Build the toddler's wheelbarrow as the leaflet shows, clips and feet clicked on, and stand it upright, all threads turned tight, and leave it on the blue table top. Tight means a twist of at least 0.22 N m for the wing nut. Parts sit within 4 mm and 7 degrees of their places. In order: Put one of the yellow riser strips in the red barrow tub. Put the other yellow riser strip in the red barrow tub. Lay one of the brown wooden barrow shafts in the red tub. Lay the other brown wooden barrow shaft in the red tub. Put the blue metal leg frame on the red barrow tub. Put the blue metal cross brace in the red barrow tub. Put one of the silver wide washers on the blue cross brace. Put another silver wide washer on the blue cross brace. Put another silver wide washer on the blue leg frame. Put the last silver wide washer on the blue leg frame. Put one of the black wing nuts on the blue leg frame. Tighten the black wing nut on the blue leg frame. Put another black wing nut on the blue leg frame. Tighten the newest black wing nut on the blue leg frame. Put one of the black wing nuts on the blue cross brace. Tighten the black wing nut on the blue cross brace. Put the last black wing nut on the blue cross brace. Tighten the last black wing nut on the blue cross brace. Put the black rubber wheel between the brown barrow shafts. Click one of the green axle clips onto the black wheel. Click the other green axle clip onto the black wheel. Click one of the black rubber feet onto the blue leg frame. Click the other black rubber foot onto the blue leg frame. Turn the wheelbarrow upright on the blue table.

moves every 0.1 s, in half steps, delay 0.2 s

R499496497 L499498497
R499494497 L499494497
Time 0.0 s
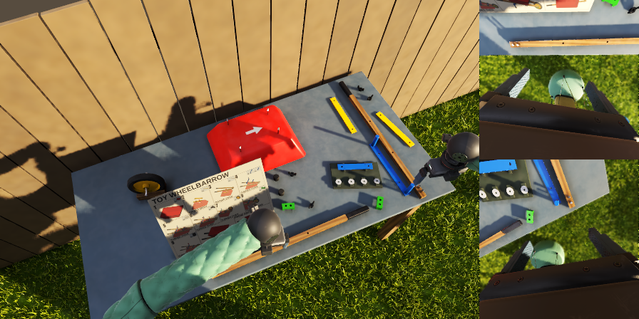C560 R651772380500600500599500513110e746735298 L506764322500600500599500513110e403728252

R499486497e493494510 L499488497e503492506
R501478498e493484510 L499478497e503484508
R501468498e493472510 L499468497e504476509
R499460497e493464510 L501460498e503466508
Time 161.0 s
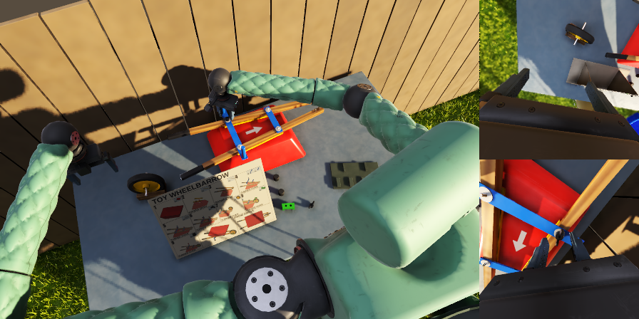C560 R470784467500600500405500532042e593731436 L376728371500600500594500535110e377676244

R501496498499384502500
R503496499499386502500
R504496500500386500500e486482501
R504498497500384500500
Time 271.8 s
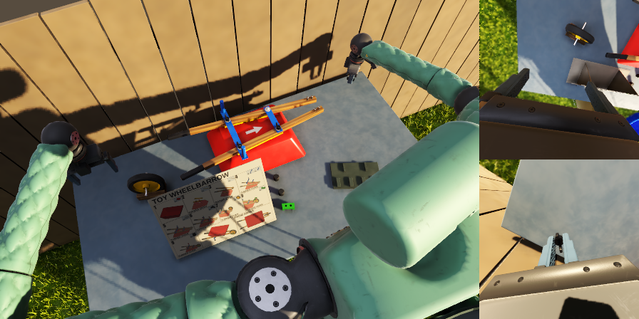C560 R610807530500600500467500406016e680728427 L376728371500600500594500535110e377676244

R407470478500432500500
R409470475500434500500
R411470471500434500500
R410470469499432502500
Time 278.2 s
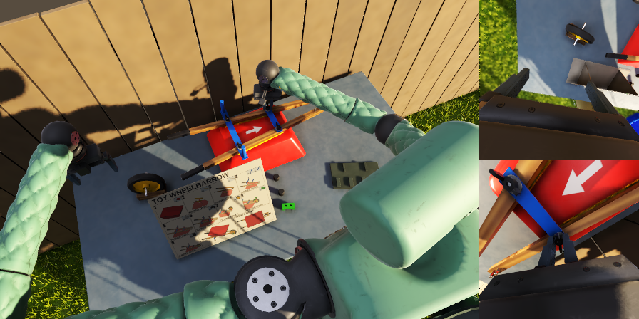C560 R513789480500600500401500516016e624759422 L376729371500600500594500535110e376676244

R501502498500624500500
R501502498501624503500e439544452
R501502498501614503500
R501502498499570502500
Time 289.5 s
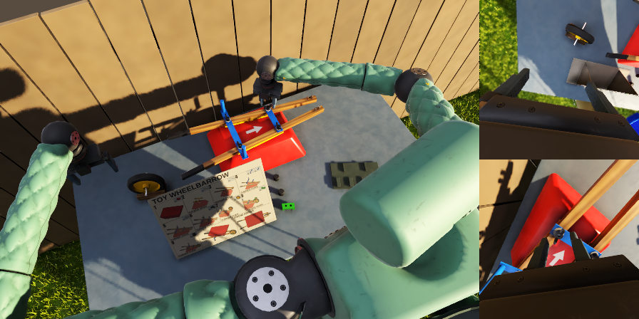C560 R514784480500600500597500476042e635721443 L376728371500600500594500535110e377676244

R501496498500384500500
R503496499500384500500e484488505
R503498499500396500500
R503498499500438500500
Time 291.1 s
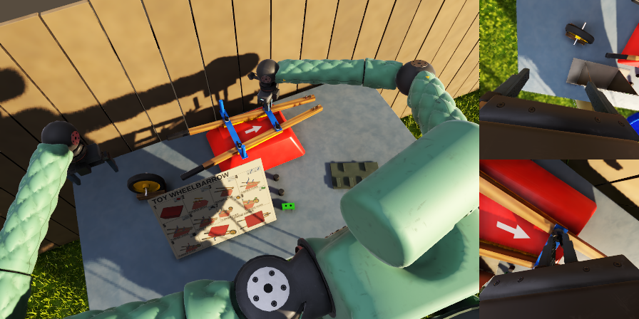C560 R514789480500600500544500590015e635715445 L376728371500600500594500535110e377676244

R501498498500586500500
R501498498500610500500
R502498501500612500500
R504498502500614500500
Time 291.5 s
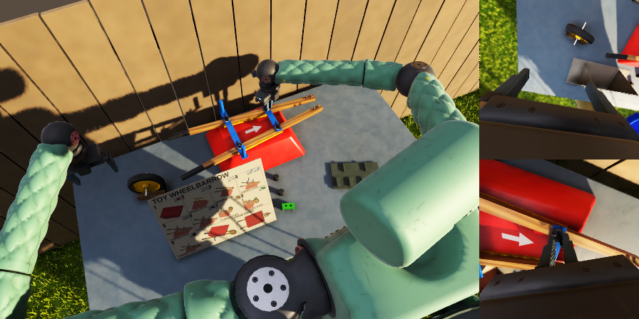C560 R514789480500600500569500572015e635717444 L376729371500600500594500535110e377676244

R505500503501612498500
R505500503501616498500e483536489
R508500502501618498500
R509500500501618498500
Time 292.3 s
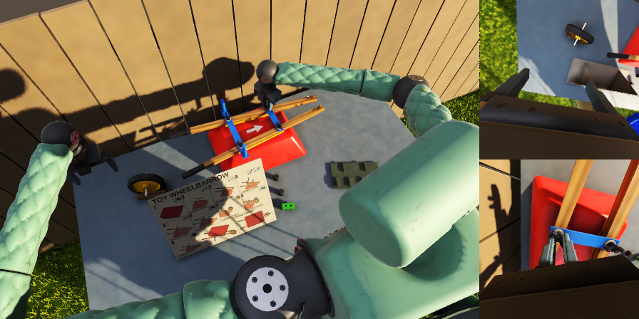C560 R513789480499600500566501425015e635729440 L376728371500600500594500535110e377676244

R505500496498620499500
R505500496498620499500
R503500495497620501500
R501500494497618501500
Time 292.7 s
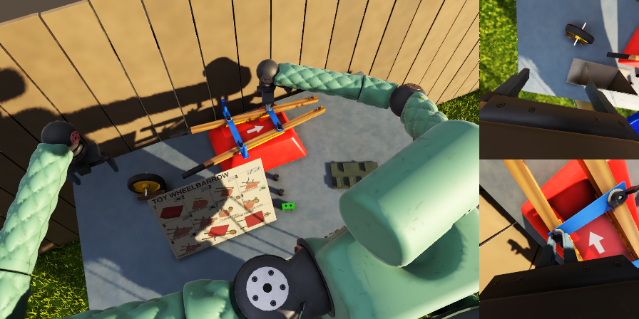C560 R514789481500600501487501401015e634736437 L376728372500600500594500535110e377676244

R499500493499620502500e472548476
R499500493499618502500
R499500493499620502500
R500500496499618502500
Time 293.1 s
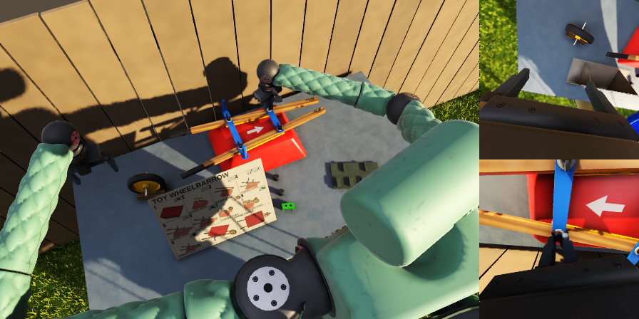C560 R514789481501600501416501445015e632743433 L376728371500600500594500535110e377676244

R499500497501618503500e465548468
R497500496501626503500
R497500496501624503500
R499500497501626503500
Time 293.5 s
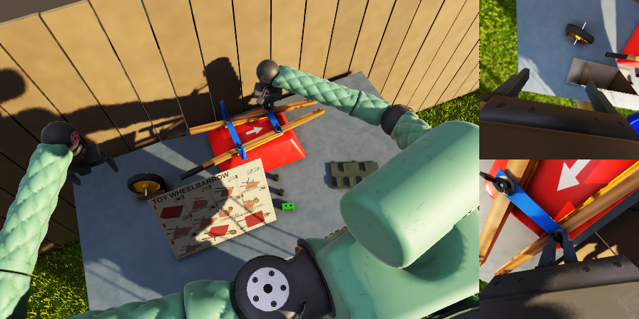C560 R514789480501600500404501528015e628752427 L376728371500600500594500535110e377676244

R499500497501626503500
R498500499501624503500e448550457
R498500499502588501500
R498500499502542501527e482506495
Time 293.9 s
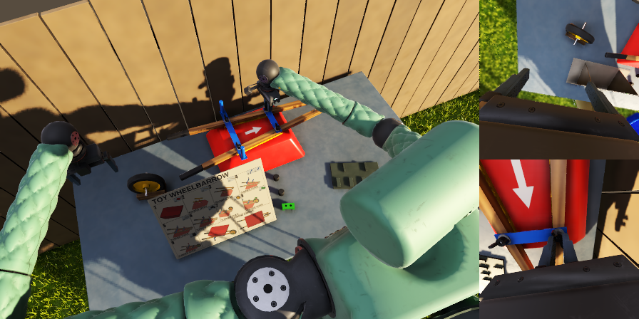C560 R514789480501600499463501593015e622762420 L376729371500600500594500535110e377676244

Re500486513
Re502482517
hold
hold
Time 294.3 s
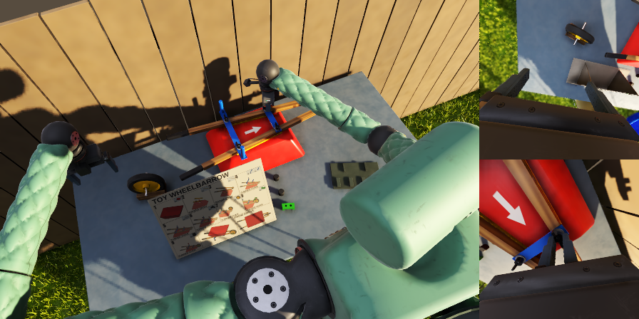C560 R514789480501600499502501600016e619765417 L376728371500600500594500535110e376676244

hold
hold
hold
hold
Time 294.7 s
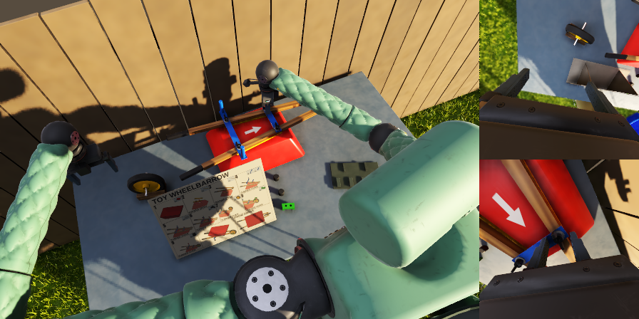C560 R513790480500600500502500600042e620764418 L376729371500600500594500535110e377676244

R503486499500450500500
R503476499500400500500
R504470502499378502500
R503474499499378502500
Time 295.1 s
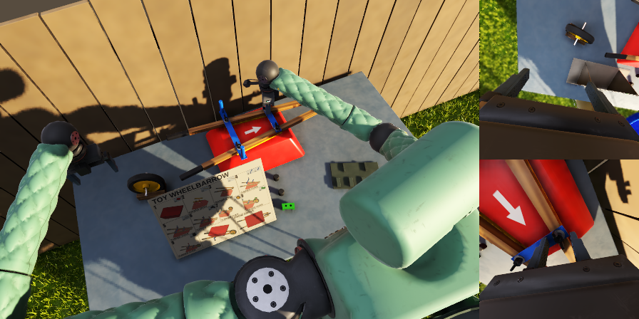C560 R514789480501600500489500599042e621763419 L376729371500600500594500535110e377676244

R503480499499378502500
R502490496500378500500
R503496499500380500500e505460525
R501498498499382502500
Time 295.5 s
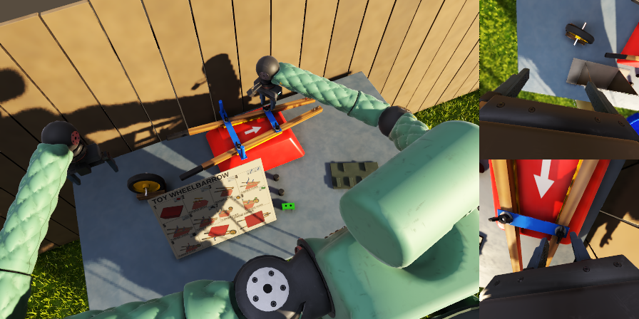C560 R514784480500600500416500555042e628751428 L376728371500600500594500535110e377676244

R503498499499384502500
R503496499500384500500
R504496497500384500500
R503496499499384502500
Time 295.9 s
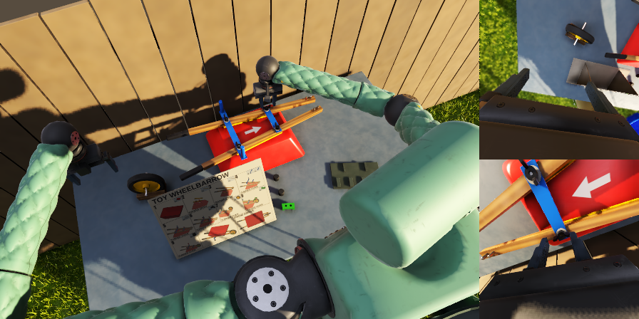C560 R514784480500600500404500471042e631742434 L376729371500600500594500535110e377676244

R503496499499386502500
R501496498500384500500e491472513
R501496498500384500500
R504498497500384500500
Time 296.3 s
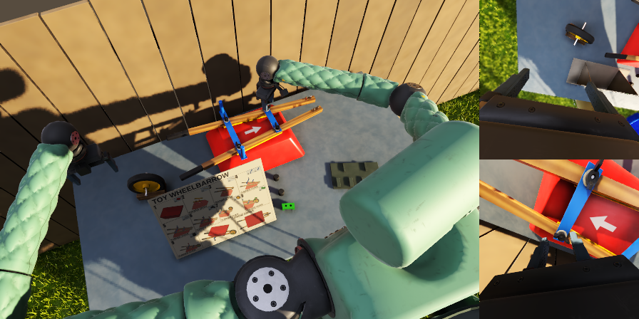C560 R514784480500600500458500409042e634733438 L376728371500600500594500535110e377676244

R503496499499386502500
R503496499499384502500
R503496499500382500500
R504498497500384500500
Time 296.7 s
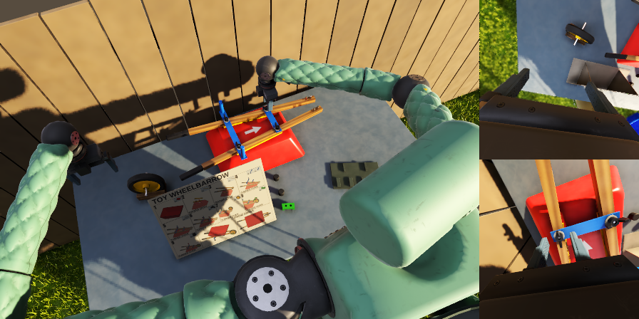C560 R514784480500600500540500408042e635727441 L376729371500600500594500535110e377676244

R503496499500384500500
R503496499500384500500e485484508
R501496498500386500500
R501498498500382500500
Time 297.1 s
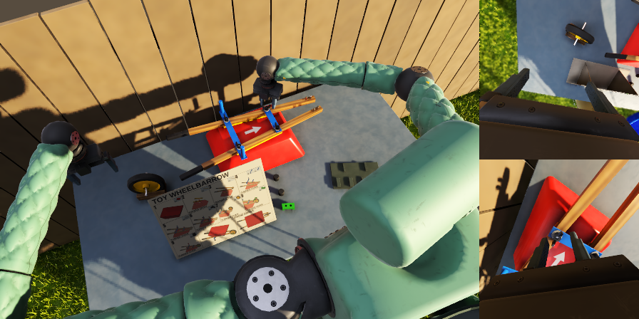C560 R514784480500600500595500470042e635720443 L376729371500600500594500535110e377676244

R503496499500384500500
R503496499500384500500
R503498499500392500500
R503496499500430500500
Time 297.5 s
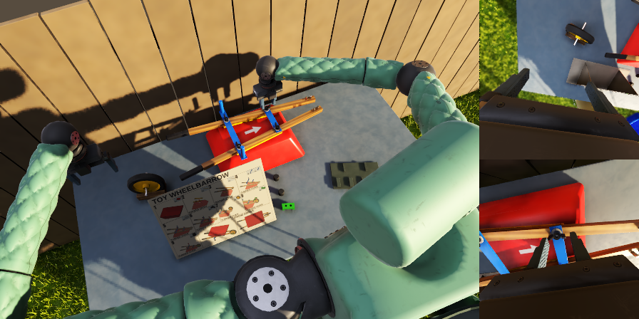C560 R514784480500600500586500551042e635715445 L376728371500600500594500535110e377676244

R504496497500472500500
R504498497
R503498499500500500500
hold
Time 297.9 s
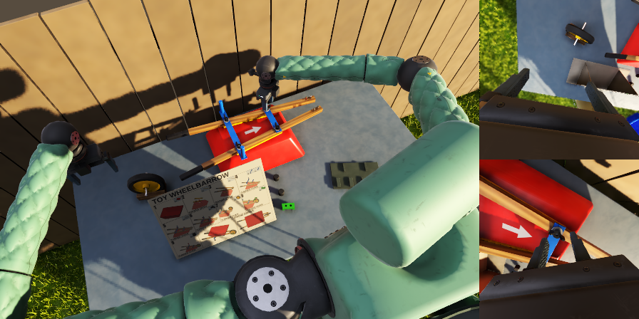C560 R514784480500600500549500587042e635712446 L376729371500600500594500535110e377676244

R501500498
R496514498
R493528496500500500494
R495524497
R499512497500500500462
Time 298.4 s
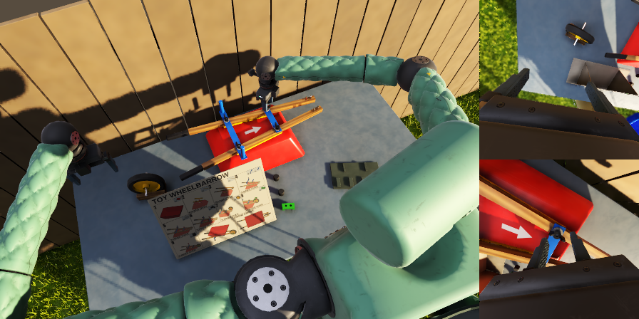C560 R513785480500600500549500587042e635713446 L376728371500600500594500535110e377676244

hold
hold
hold
R504498497499508502500
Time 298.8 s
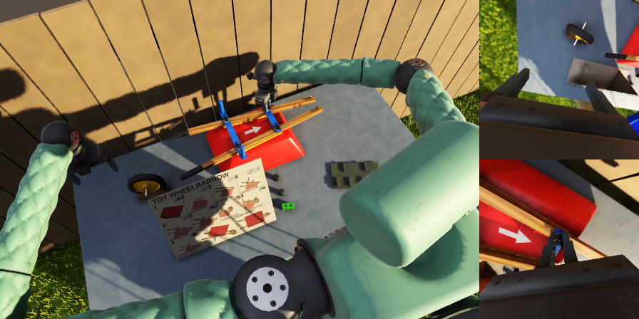C560 R512789480500600500549500587015e633714445 L376729371500600500594500535110e377676244

R504498497499546502500
R504498497500586500500
R504498497500608500500
R504498497500614500500e485534490
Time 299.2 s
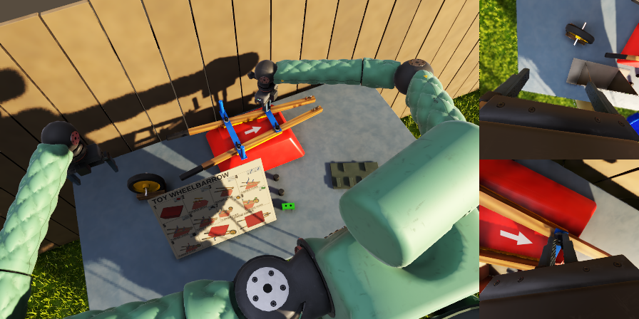C560 R512789480500600500559500580015e633715445 L376729371500600500594500535110e377676244

R504498497500614500500
R502498496500612500500
R502498496500616500500
R502498496500618500500
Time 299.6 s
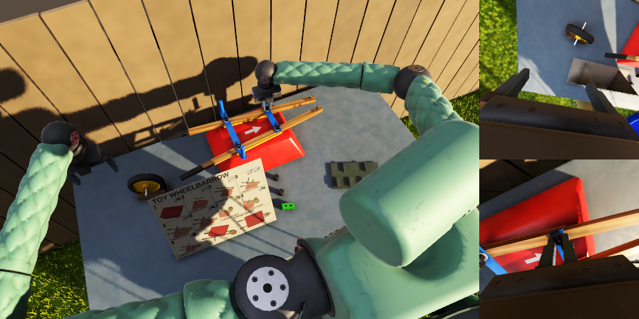C560 R512789480500600500599500514015e634720443 L376728371500600500594500535110e377676244

R501498498500620500500
R501498498500618500500e481540485
R501498498500618500500
R501498498500622500500
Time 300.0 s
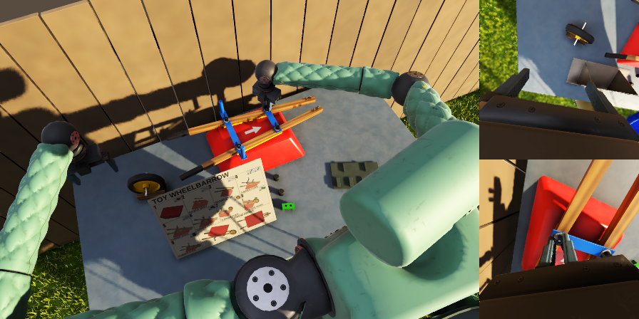C560 R513789480500600500576500436015e633725441 L376728371500600500594500535110e377676244

R501498498502620501500
R501498498502620501500
R500498500502618501500
R500498500502620501500e474542480
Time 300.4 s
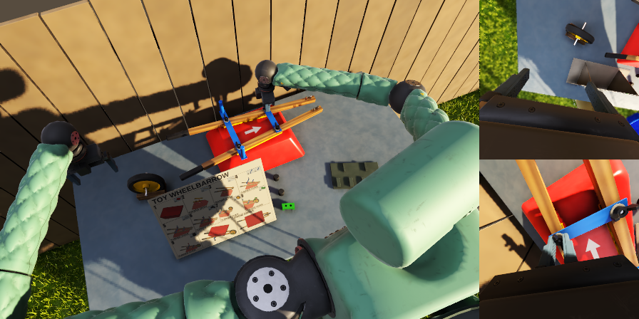C560 R513789480500600500502500400015e633733438 L376728371500600500594500535110e377676244

R500498500502620501500
R500498500502620501500
R500498500502618501500
R500498500502618501500
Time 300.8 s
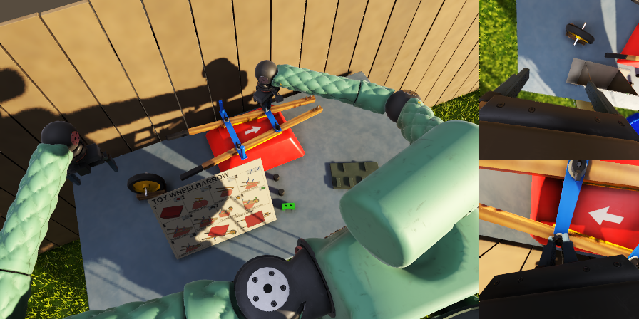C560 R512789480500600500425500434015e631741434 L376728371500600500594500535110e377676244

R503498499502620501500e469548473
R503498499502622501500
R501498498502624501500
R501498498499624502500
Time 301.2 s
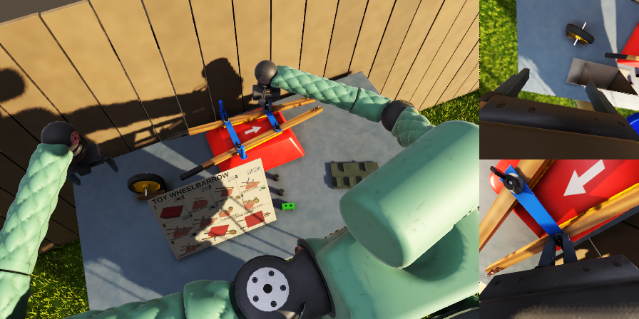C560 R512789480500600500401500512015e628749430 L376729371500600500594500535110e377676244

R501498498499626502500
R503498499500624500500e452548461
R501498498500622500500
R502498496500592500500
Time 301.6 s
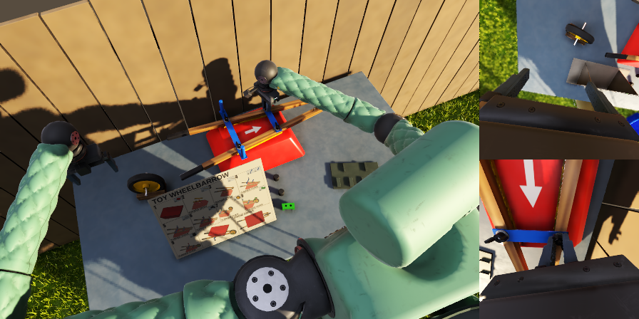C560 R512789480500600500448500585015e623758423 L376728371500600500594500535110e377676244

R502498496501542503527
hold
R502498496500502500500
hold
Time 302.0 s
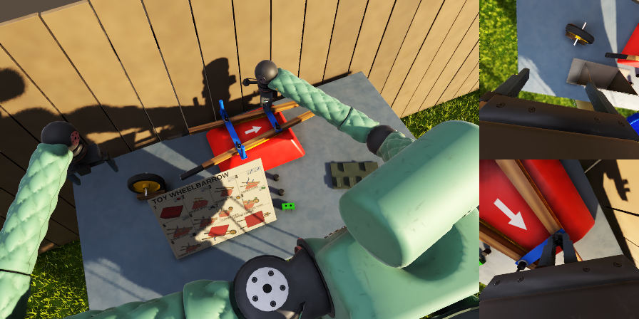C560 R512789480500600500507500600015e618766417 L376729371500600500594500535110e377676244

hold
hold
R503488499500450500500
R503476499500402500500
